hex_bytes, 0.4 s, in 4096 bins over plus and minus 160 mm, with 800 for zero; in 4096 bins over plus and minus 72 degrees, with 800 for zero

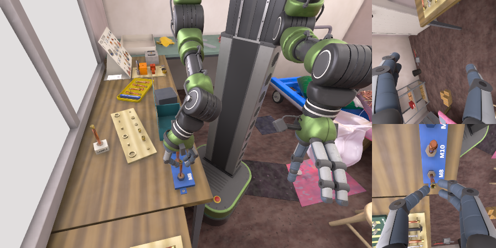R -8 480 358, 7 100 7, 95 -8 30, 16, tips 0 -17 146, 12 16 147, -12 16 146. L 261 329 194, -13 71 -70, 13 71 69, 126, tips 0 75 145, 12 -74 147, -12 -74 147. Base. Camera 601, 1 65 76, 100 -1 0

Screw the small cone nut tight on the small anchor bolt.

80081C7F78288354D1E028008008008008008008008008008048007FD800800800000800800800800800800800800800800800800
